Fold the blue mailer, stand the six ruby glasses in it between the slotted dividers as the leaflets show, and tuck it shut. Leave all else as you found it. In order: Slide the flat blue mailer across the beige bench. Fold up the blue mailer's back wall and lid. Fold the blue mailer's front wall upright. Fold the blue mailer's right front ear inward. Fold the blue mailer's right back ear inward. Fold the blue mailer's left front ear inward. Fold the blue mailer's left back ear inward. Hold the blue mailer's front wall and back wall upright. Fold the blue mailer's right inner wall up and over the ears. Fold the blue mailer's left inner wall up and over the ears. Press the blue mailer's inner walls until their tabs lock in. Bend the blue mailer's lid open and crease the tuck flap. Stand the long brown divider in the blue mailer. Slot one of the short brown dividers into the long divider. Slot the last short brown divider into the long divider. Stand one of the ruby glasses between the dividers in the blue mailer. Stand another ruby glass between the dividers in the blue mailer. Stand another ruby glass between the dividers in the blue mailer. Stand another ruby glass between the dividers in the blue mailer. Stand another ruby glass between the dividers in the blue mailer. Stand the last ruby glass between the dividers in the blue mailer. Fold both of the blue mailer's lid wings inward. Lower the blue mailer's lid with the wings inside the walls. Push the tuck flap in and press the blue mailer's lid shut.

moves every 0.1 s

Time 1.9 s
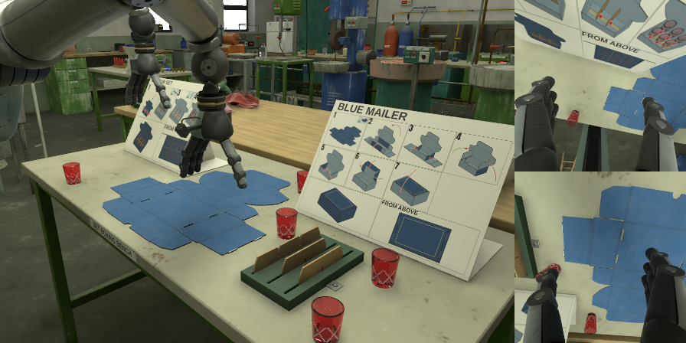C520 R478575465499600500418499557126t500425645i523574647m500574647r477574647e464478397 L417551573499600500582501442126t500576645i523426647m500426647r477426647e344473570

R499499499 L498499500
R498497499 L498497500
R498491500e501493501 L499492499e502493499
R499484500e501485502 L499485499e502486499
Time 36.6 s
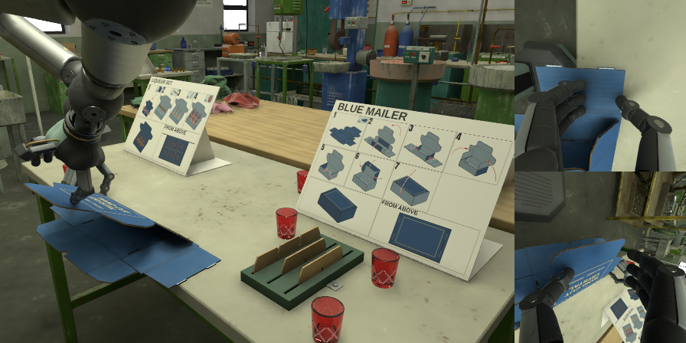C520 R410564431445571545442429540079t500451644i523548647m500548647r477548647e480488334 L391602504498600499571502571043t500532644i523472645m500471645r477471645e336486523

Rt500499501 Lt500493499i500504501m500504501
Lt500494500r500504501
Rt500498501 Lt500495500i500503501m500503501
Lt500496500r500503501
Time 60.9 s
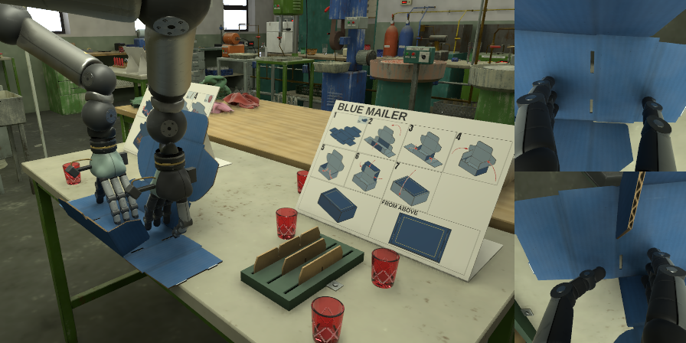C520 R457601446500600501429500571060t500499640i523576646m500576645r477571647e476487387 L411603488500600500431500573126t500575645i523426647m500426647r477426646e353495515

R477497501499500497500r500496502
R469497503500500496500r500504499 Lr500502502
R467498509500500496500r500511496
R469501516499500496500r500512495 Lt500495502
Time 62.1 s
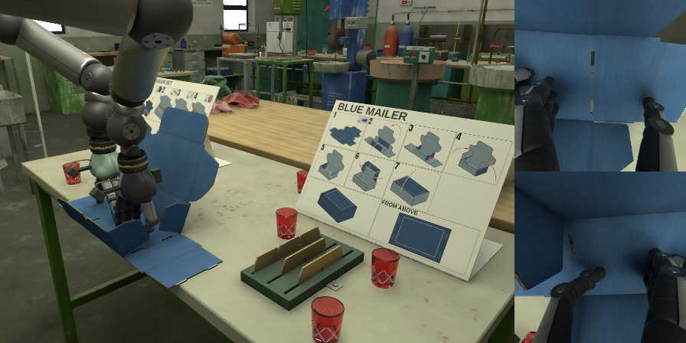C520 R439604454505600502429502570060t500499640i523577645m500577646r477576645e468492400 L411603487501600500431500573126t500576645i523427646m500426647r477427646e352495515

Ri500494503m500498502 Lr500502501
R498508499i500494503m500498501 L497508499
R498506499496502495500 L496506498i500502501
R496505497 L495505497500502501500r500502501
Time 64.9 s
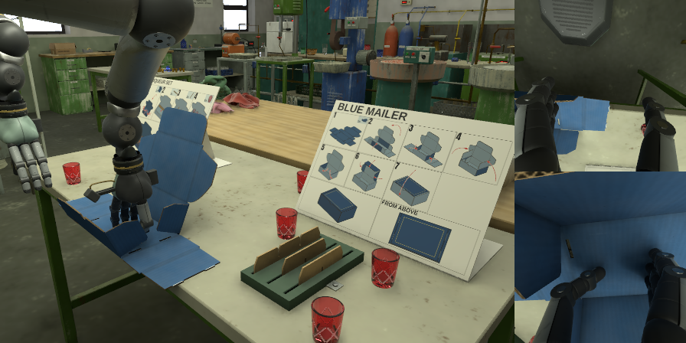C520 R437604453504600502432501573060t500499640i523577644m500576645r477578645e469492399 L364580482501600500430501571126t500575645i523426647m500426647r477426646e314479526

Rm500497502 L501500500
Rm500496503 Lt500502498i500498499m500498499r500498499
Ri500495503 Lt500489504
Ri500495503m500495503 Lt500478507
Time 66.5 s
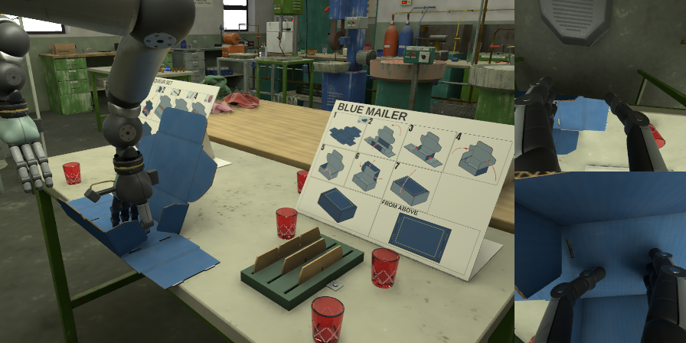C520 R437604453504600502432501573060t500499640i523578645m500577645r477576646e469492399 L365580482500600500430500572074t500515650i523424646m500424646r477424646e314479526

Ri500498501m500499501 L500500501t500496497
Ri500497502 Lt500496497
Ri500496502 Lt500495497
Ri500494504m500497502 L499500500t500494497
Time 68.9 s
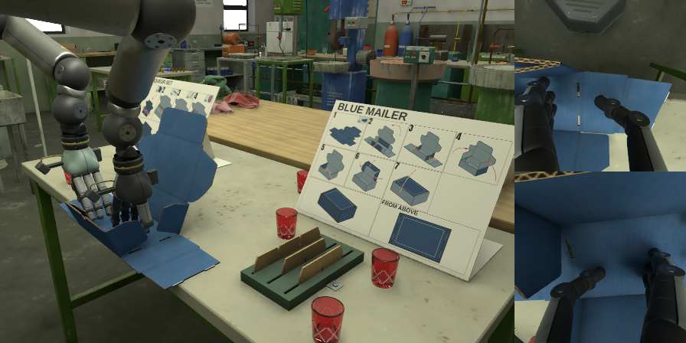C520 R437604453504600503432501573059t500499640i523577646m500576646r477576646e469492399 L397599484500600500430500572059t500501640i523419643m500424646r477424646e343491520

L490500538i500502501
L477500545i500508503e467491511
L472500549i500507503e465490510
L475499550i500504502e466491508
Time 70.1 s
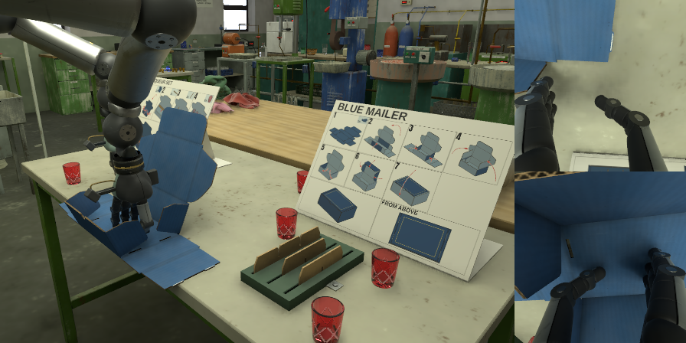C520 R437604453504600503432501573059t500499640i523577646m500576646r477576646e469492399 L405599528499600500430500571059t500501641i523426647m500424646r477424646e343488521

L495499470i500497499
L483500466i500488495
L479501465i500487495e484498505
L481501466i500487495
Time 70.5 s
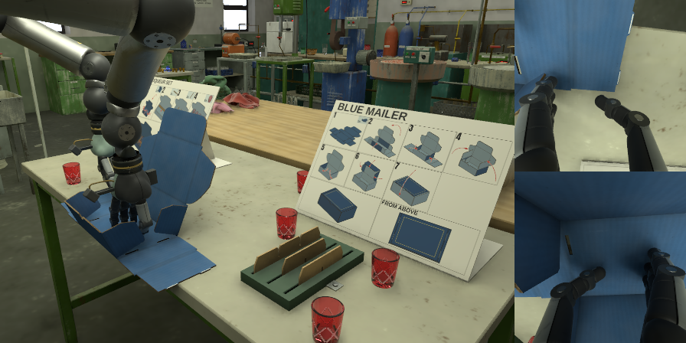C520 R436604452504600502431501573058t500499640i523576646m500575647r477575646e469492399 L399599516500600500430501572060t500501641i523426647m500424646r477424646e337487522

L486500465i500489495
L492500464i500492495
L506499467i500498498
L518500471i500504502
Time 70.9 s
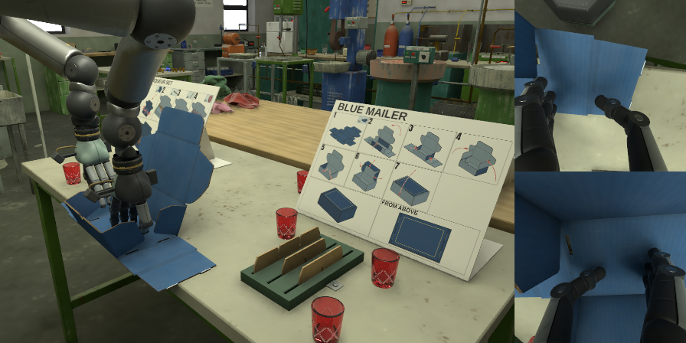C520 R436604452504600502431501573059t500499640i523577646m500575646r477576646e469492399 L397599501500600500430500571058t500501641i523418643m500425646r477424646e338489522

L526500477i500508504m500498499
L528500484i500511505
L522499494i500507503m500500499r500495498
L515499501i500501500m500501500r500493497e513499494
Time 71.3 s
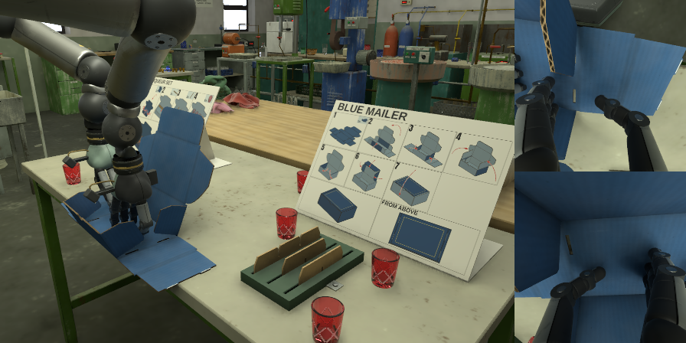C520 R437604452504600503431501573059t500499640i523577646m500575646r477576646e469492399 L407599494500600500430499572060t500501640i523427647m500423645r477425646e348491518

L507500503i500497499r500492497e507497497
Lr500494497
Li500498499r500498499
Lr500501500
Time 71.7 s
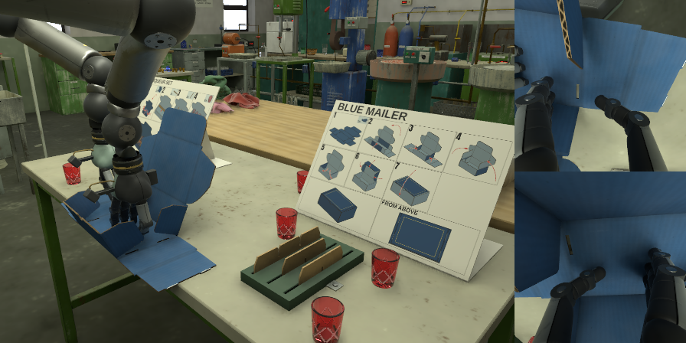C520 R437604452504600503431501573059t500499640i523577646m500575646r477576646e469492399 L409599495500600500430500572059t500501641i523424646m500424645r477419644e350490517

L498499500
L493494496
L488488491r500501500
L484479488
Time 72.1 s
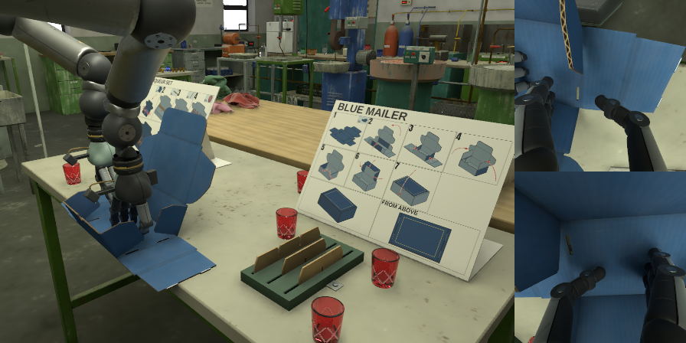C520 R437604452504600503431501573059t500499640i523577646m500575646r477576646e469492399 L407596493500600500430500572059t500501641i523424646m500424645r477420644e348489518

L482469488499501500500
L484461496499505498500
L487460503500512496500
L489471508500522493500e469478510
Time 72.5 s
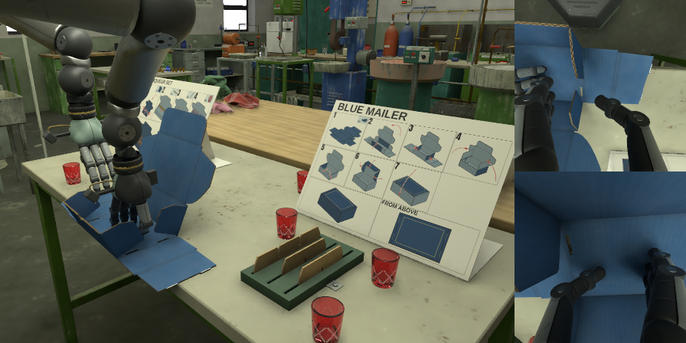C520 R437604452504600503431501573059t500499640i523577646m500575646r477576646e469492399 L400581491504600500437502578059t500501640i523424646m500424645r477420644e338480523

L488486510500529490500
L489494510500533488500r500501500
L489497510500534488500
L489498511500534488500
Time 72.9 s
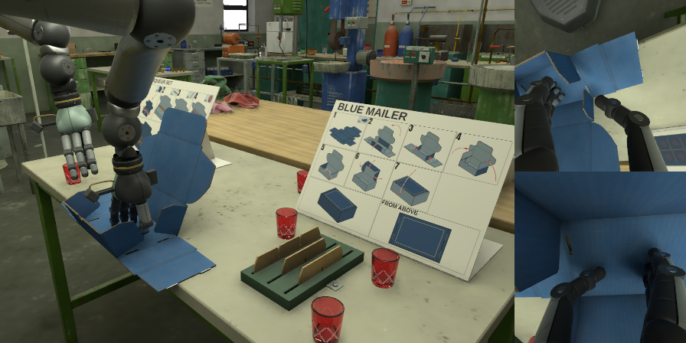C520 R437604452504600502431501573059t500499640i523577646m500575646r477576646e469492399 L396577495519598495481509598059t500501641i523424646m500424645r477421644e320477526

L490498510500534489500
L490498510500534488500
L490498511500534488500e469499498
L490499511500534488500e476498498
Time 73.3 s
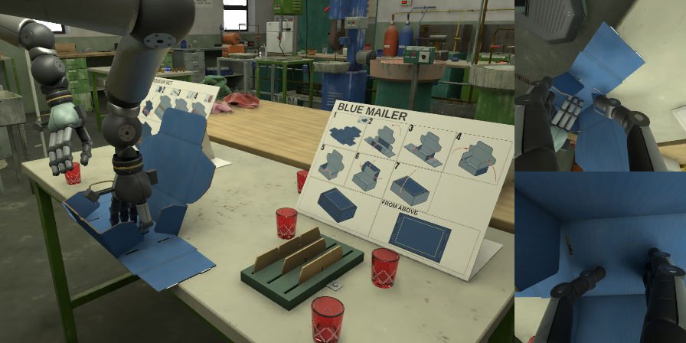C520 R437604452504600502431501573059t500499640i523577646m500575646r477576646e469492399 L391576499530594481533508594059t500501641i523424646m500424645r477421644e303478526

L491498510500533488500e481499497
L492499509500528490500
L495499507500521492500
L497499503500512496500
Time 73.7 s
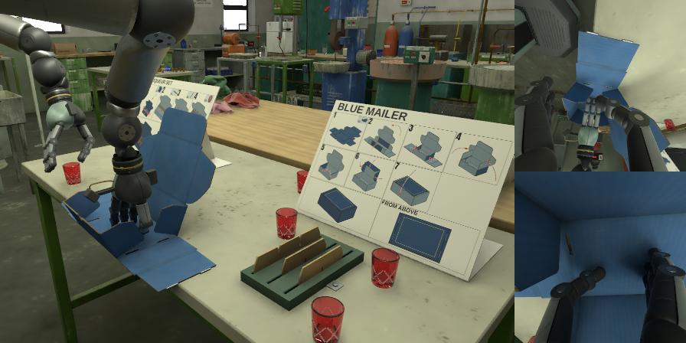C520 R437604452504600502431501573059t500499640i523577646m500575646r477576646e469492399 L388575503533589468569501573059t500501641i523424646m500424645r477421644e297477525

hold
hold
L500500500500500500500
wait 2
L500500499i500499500m500499500r500499500
Lt500514506i500495498m500495498r500496498
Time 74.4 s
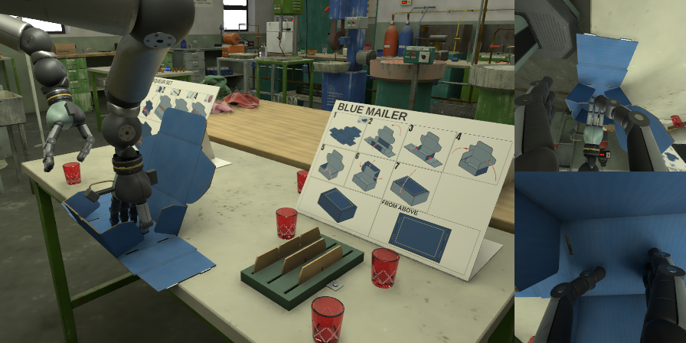C520 R437604452504600502431501573059t500499640i523577646m500575646r477576646e469492399 L388575503533588466571500570060t500501641i523424646m500423645r477421644e297477525

Lt500543510i500487493m500487493r500488494
Lt500580498i500479487m500479487r500482488
Lt500586483i500480487m500479486r500481487
Li500485489m500485489
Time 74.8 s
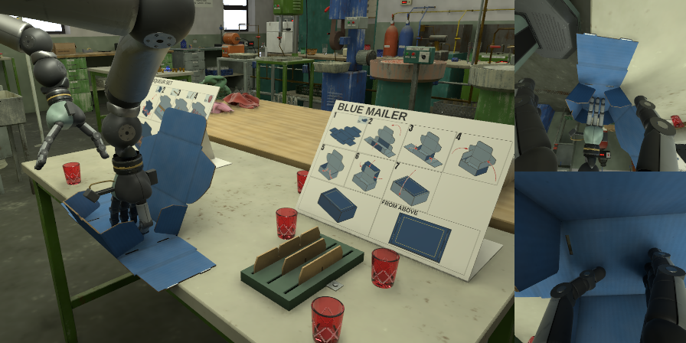C520 R437604452504600502431501573059t500499640i523577646m500575646r477576646e469492399 L388575503533588466571500570126t500575643i523403634m500403633r477402632e297477525

Lt500538478i500492493
Lt500518486
hold
Lm500499499r500499499
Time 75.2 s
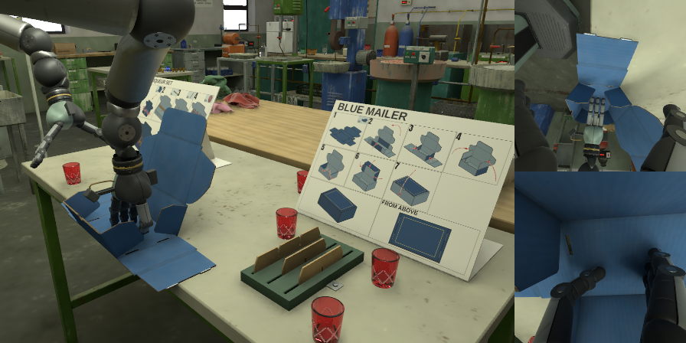C520 R437604452504600502431501573059t500499640i523577646m500575646r477576646e469492399 L388575503533588466571500570126t500598629i523398629m500398629r477399629e297477525

Lt500504496
L501503501498502498500
L504510504492507494500
L508519506486512490500
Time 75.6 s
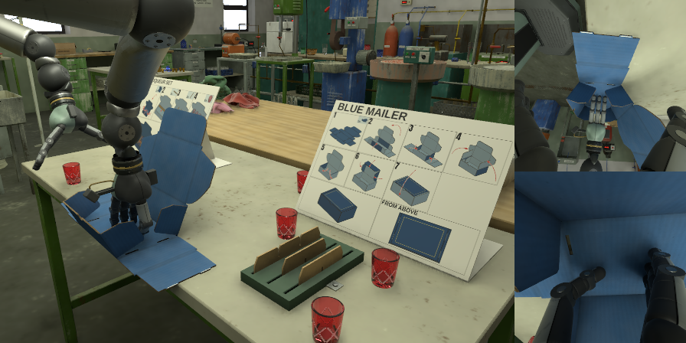C520 R436604452504600503431501573059t500499640i523577646m500575646r477576646e469492399 L389578504535583457576501565126t500602625i523398628m500398628r477398629e298479525

L513528506480517485500
L518532500477517483500
L523533487478511484500
L526528475482504488500
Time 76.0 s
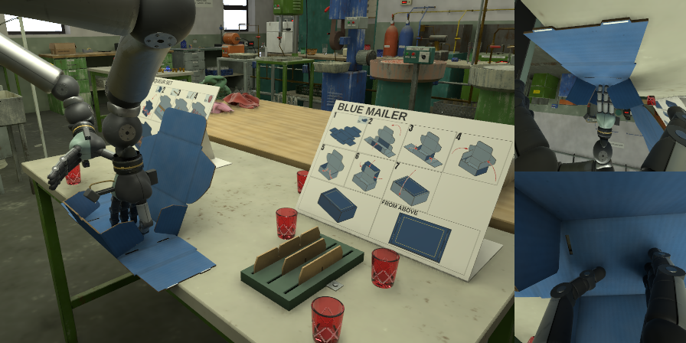C520 R437604452504600502431501572059t500499640i523577646m500575646r477576646e469492399 L398591501539555427588501548126t500602625i523398628m500397628r477398629e314494525

L525519469488501493500
Ri500499500m500502499r500501499 L523510470494499496500
Ri500498500 L521505471
Ri500499500m500503498r500502498 L513503474
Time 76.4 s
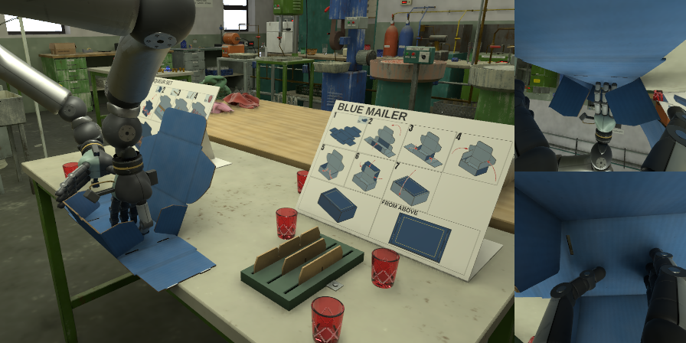C520 R437604452504600502431501573060t500499640i523578644m500577645r477577645e469492399 L408595488542547422588500548126t500602625i523398628m500397628r477398629e321505521

Ri500496501 L501500477500498500500
Ri500493503 L492500480500494500500
Rt500501499i500490505m500499501r500499501 L494500480500488500500
L501500484500484500500
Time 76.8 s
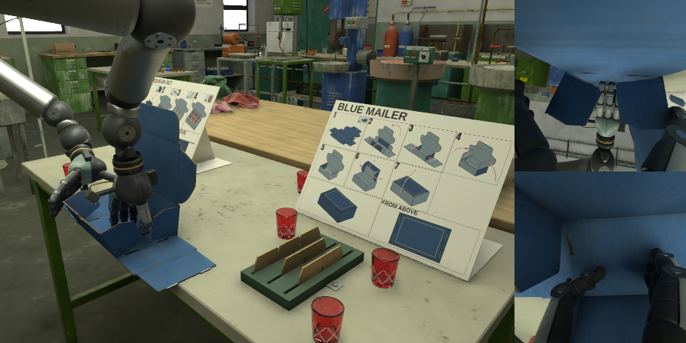C520 R437604452504600502431501573060t500499640i523579644m500577645r477578645e469492399 L407596479551547428581500558126t500602625i523398628m500397628r477398629e312507521

Rt500500501i500495503m500498502 L508500491500486500500
Rt500500501i500493504m500497502r500499501 L511500498500491500500
Ri500492504 L510501503
Ri500491504 L507500504
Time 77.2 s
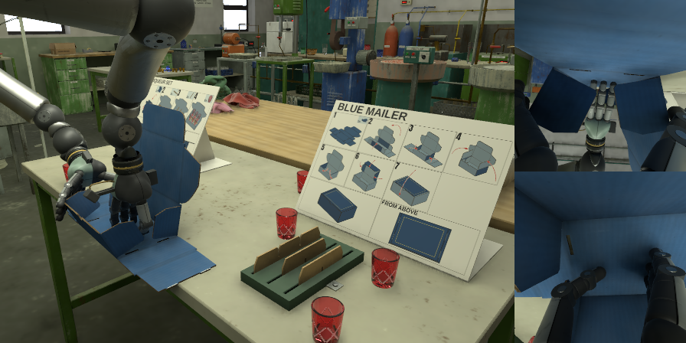C520 R437604452504600502431501573059t500499641i523578645m500576646r477577646e469492399 L411596478559547434574500567126t500602625i523398628m500397628r477398628e308510519

Ri500489504m500497502r500498501 L503500503500499500500
Ri500490504m500497501r500498501 Le503498501
hold
hold
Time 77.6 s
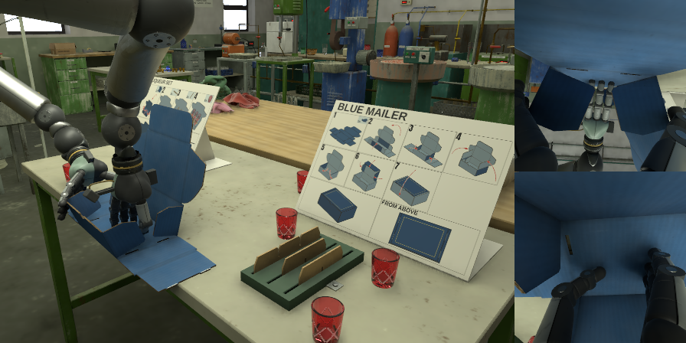C520 R436604452504600503431501573058t500499641i523577646m500575646r477576646e469492399 L412596479559547435574501568126t500602625i523398628m500397628r477398628e309509520

hold
Lt500497503i500503502m500504503
L499500501t500494506i500507505m500508505
L498500502t500491509i500511506m500511507
Lt500489510i500512508m500506504
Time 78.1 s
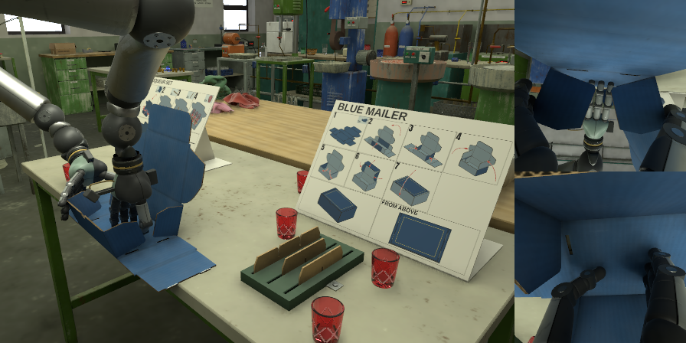C520 R436604452504600502431501573058t500499641i523577646m500575646r477576646e469492399 L411596480560547435573501568126t500598630i523406634m500405633r477398628e308509520

Lt500501499i500512508m500497498
Li500511508
L500500499i500512508
Lt500500499i500508505m500501500
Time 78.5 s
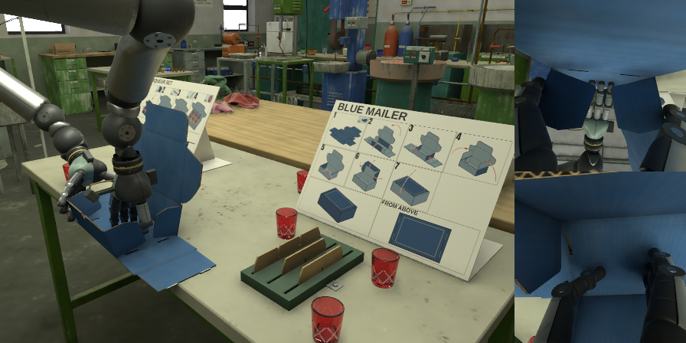C520 R436604452504600502431501573059t500499641i523577646m500575646r477576646e469492399 L411596480559547435574501568126t500599629i523417642m500401631r477398629e308509520

Lt500489507i500503501m500504503r500503503
Lt500481512i500507502m500508505r500507505
Lt500477514i500512504m500510507r500510508
Lt500482510i500514505
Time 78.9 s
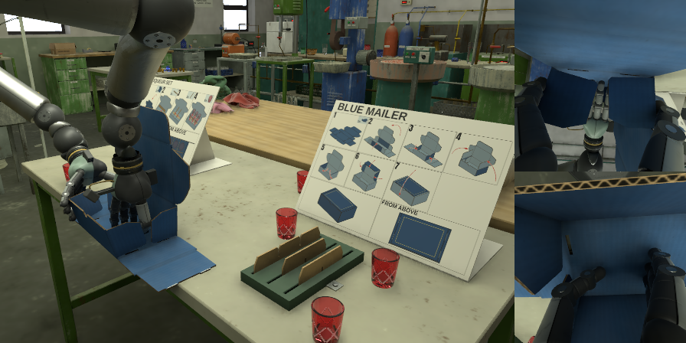C520 R436604452504600502431501573058t500499641i523577646m500575646r477576646e469492399 L411596480559547435574501568126t500583639i523420643m500410637r477403633e308509520

Lt500486507i500517506m500509504r500510506
Lt500489505i500517506m500508503r500510505
Lt500489505i500518507m500509504r500510504
Lt500487506i500519507m500509504r500510504
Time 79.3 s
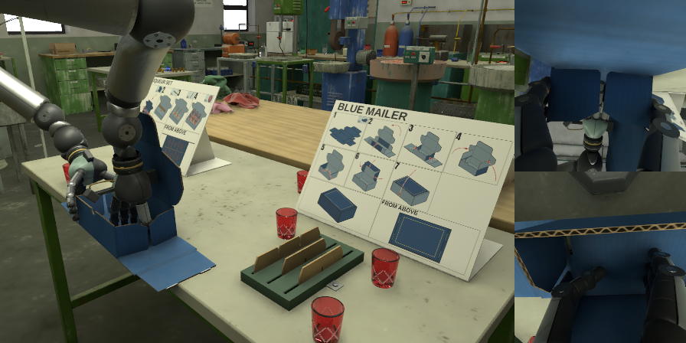C520 R436604452504600502431501573058t500499641i523577646m500575646r477576646e469492399 L411596480560547435573501568126t500578642i523425645m500420641r477415639e308509520

Li500520507
Li500522507m500505503r500505502
Lt500484506i500528506m500508504r500507503
Lm500509505r500507504
Lt500480507i500532504m500513505r500509505
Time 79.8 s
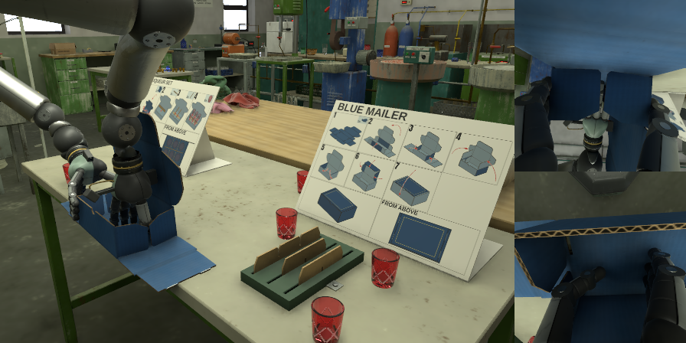C520 R436604452504600502431501573058t500499641i523577646m500575646r477576646e469492399 L411595480559547435573501568126t500579642i523427646m500425645r477423643e308509520

Lt500485506i500522503m500509504r500504503
Lt500488505i500518503m500505502r500501501
Lt500490505i500515503m500503502r500499500
R500507497 Lt500492504i500511503m500501501r500499500
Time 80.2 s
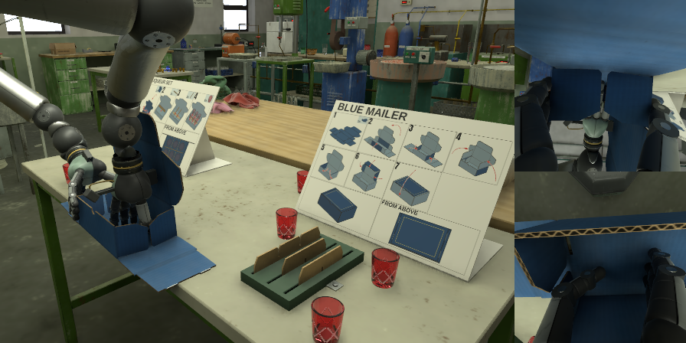C520 R436604452504600502431501573058t500499641i523577646m500575646r477575646e469492399 L411595480560547435573501568126t500581642i523427645m500425645r477421643e308509520

R500493497496501497500 Lt500492504m500501501
R501475497496501499500i500499500m500502499r500501499 Lt500492504i500511503m500501501
R501454500498501500500t500500499i500503498 Li500512503m500502501r500502501
R499440503501501502500m500502499 Lt500490505i500515504m500505502r500504502
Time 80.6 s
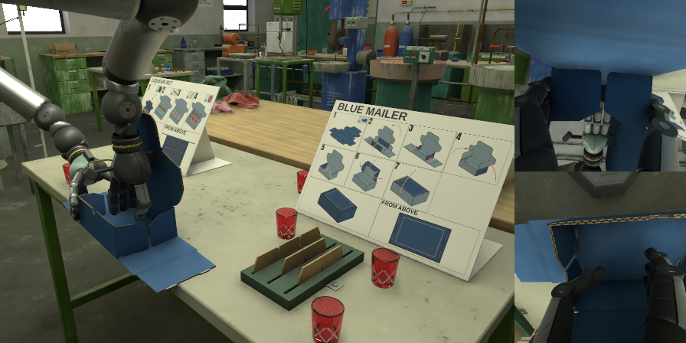C520 R437590453503600500432502574059t500499641i523574647m500576646r477576646e470486398 L411595480560547435573500568126t500581642i523427645m500423645r477420643e308509520

R495440513504500499500e502464501 Li500516504m500506502r500505502
R494445523505500495500e493458513 Li500516504m500506502
R498456531505500494500e487460519
R507469533504500495500e486474518 Lt500490505i500513504m500502502r500501501
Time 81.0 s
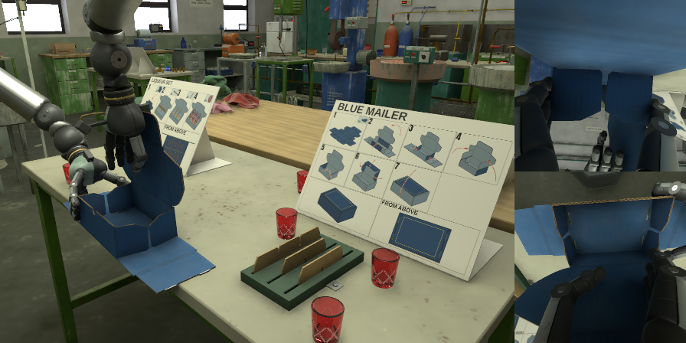C520 R436569464509599508432500574059t500499640i523576646m500576646r477576645e469469401 L411595480560547435573500568126t500582641i523428645m500426645r477423644e308509520

R518483532e490487513 Li500511503m500500501r500499500
R524495527 Lt500491504i500510503r500498499
R523499522r500501500 Lm500501500
R518499517r500502500 Li500510503
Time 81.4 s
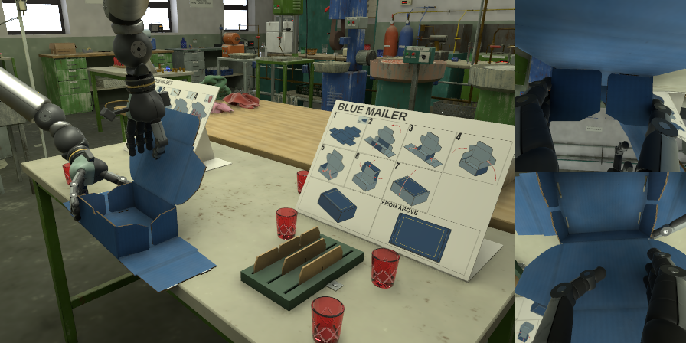C520 R445566475509599508432500573059t500499640i523576646m500576646r477576646e465466406 L411595480560547435573501568126t500584640i523427645m500423645r477420643e308509520

R509499509501501499500 Li500511503m500503501r500501501
R503499500 Lt500488506i500516504m500505502r500503502
R498501486500501501500r500499500 Lt500486507i500519505m500507503r500506503
R495504472499501502500r500498500 Lt500485507m500508503r500507503
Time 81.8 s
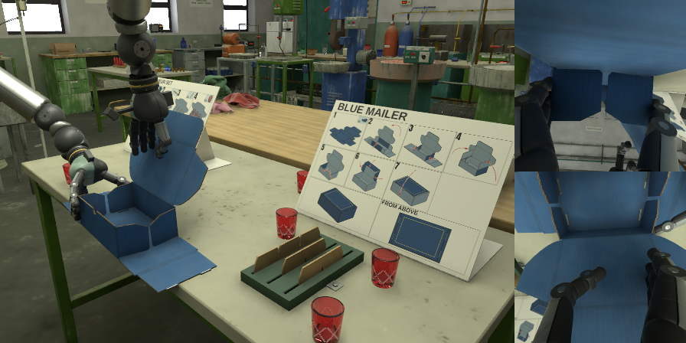C520 R445566474509599509432500574059t500499640i523576646m500576646r477579645e466466406 L411595480560547435573501568126t500583641i523429645m500425646r477422644e308509520

R493507456497501503500r500498500 Lm500506502
R492509447496500504500r500496501e518502471 Lt500487506i500513503m500503501r500503501
R499511444497500504500r500495502 Lt500488506m500502501r500501501
R509511444497501503500r500498501 Lt500488505i500512503m500501501r500499500
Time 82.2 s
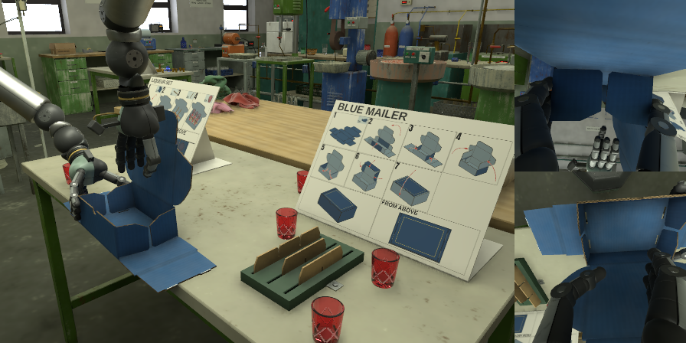C520 R444570454505600505432500574059t500499640i523576646m500576646r477575646e474467392 L411595480560547435573501568126t500583641i523428645m500426646r477423644e308509520

R520512448497500503500r500500501 Lt500489505i500511503m500500501r500499499
R528513451497500502500r500502499 Lt500491504i500509502m500499499r500499499
R532513454498500502500 Lm500501500r500499499
R532515455498500502500
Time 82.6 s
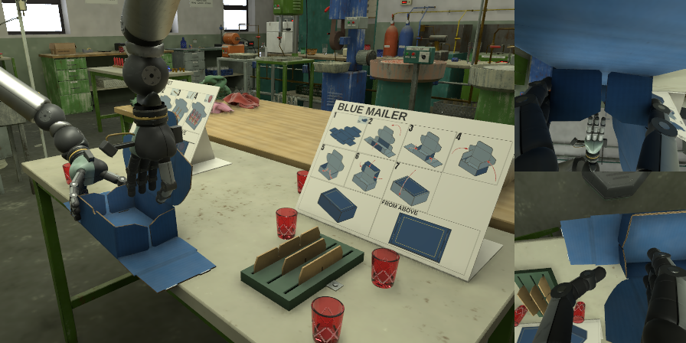C520 R457576431501600501433500574059t500499640i523576646m500576646r477576646e481471372 L411595480560547435573500568126t500582642i523427645m500424645r477420643e308509520

R529523460 Lt500490505i500515504m500504502r500502502
R525532468 Lt500489505i500517504m500505502r500505502
R516534479
R509531488 Li500513504
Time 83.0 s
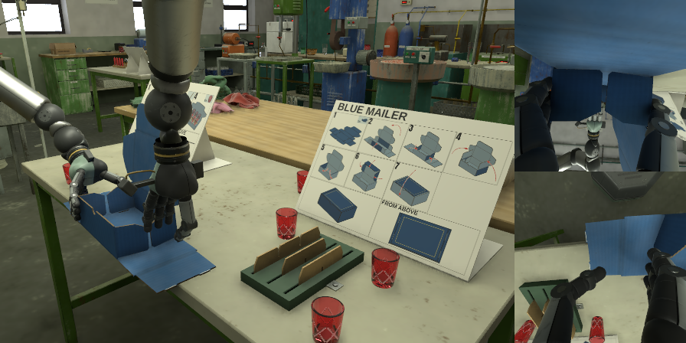C520 R466590419500600500432500574059t500499640i523576646m500576646r477576645e483478358 L411595480560547435574500568126t500582641i523428645m500425646r477423644e308509520

R504517495500500500500 Lt500489505m500503501r500501500
Lt500490505i500511504m500501501r500498500
Lt500492504i500510503m500499500r500497499
Li500510503
Lt500490505i500513503m500503501r500502501
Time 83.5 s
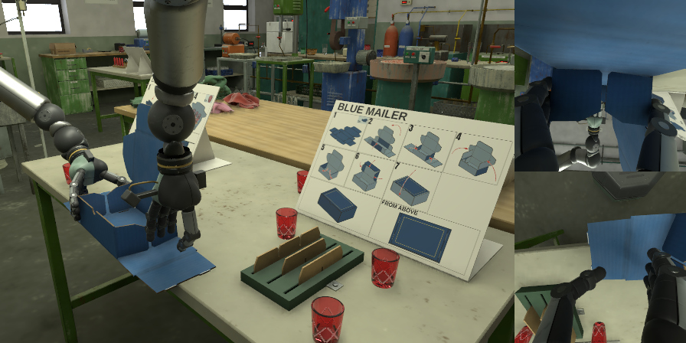C520 R467592418500600500433500574059t500499640i523576646m500576646r477576645e483480357 L411595480560547435573500568126t500583641i523428645m500425645r477422643e308509520

Li500512503m500504501r500504501
Lm500504502r500504502
Li500512503
Li500511503m500502501r500499500
Li500513503m500503501r500500501
Li500511503r500501500
Lm500502501r500502501
R498503500
R495510502500501500500 Lr500501500
R491515505
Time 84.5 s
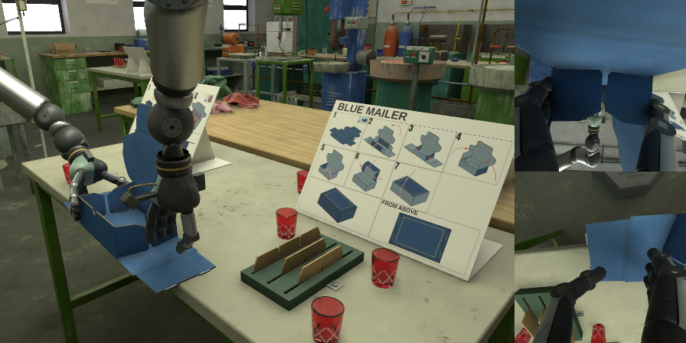C520 R466595419500600500433500574059t500499640i523576646m500576646r477576645e483481359 L411595480560547435573500568126t500583641i523428645m500424645r477421643e308509520

R487517510500502500500
R485514513e497508523
R484507516 Li500512503m500504501r500501501
R484501517
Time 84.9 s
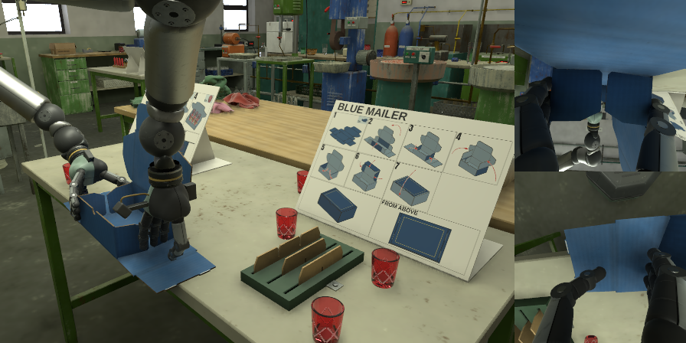C520 R460600424500600500434500575059t500499640i523576646m500576646r477576645e482485367 L411595480560547435573500568126t500583641i523428645m500424645r477421643e308509520

R485499516 Lr500502501
R486499515r500501500 Lm500501501r500502501
R485499517i500503499m500502499r500502500 Lt500491504i500510503m500499500r500501500
R486499515 Li500509503r500498499
